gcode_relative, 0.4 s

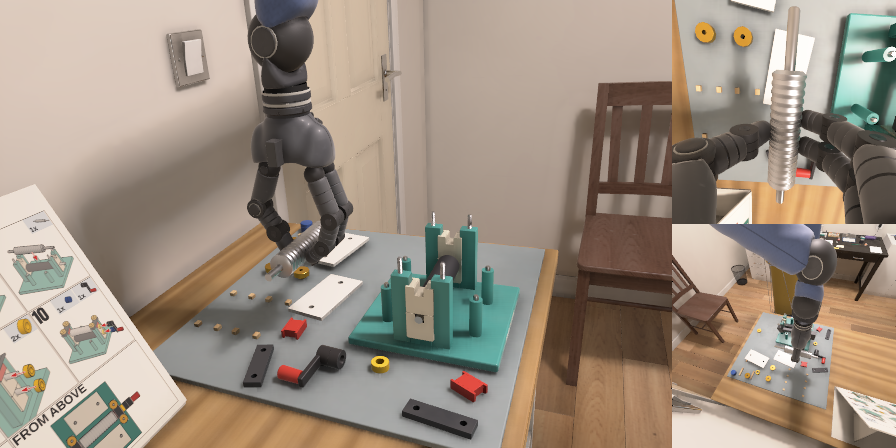R 874 -59 125, 2 0 -100, -92 38 -1, 25, tips 0 -23 176, 15 24 178, -15 24 178. Camera 778 612 429, 7 -92 -38, -100 -4 -8

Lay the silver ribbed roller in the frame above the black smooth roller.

G91 G1 X-87.9 Y10.8 Z31.3 A0.0 B0.0 C0.0 S10.6
